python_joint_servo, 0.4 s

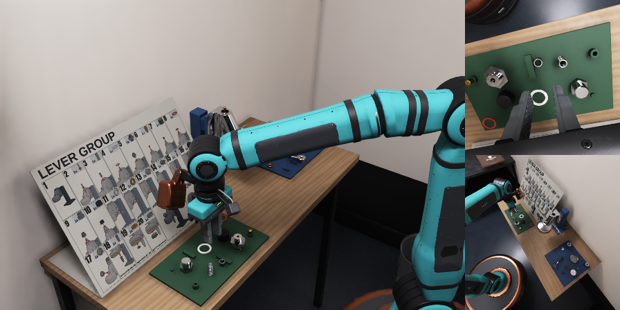R joints -58 -1 107 -1 75 38, 368 485 102, 0 -2 -100, -34 94 -2, 26. Base. Camera -399 919 906, 70 -45 -55, -55 -84 -1
arm.servo_j([-1.011, -0.015, 1.865, -0.013, 1.310, 0.666])
arm.gripper.move(0.026)
base.move(0.000, 0.000, 0.000)

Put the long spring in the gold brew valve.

arm.servo_j([-1.074, 0.003, 1.898, 0.002, 1.243, 0.720])
